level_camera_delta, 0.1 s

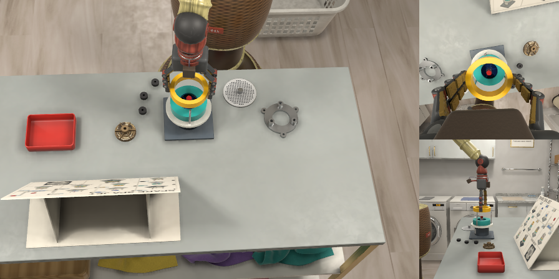R 12 1346 847, 0 100 0, -100 0 5, 106. Base. Camera 1522, 5 89 46, 100 -5 0

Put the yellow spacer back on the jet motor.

R500503500500500500491
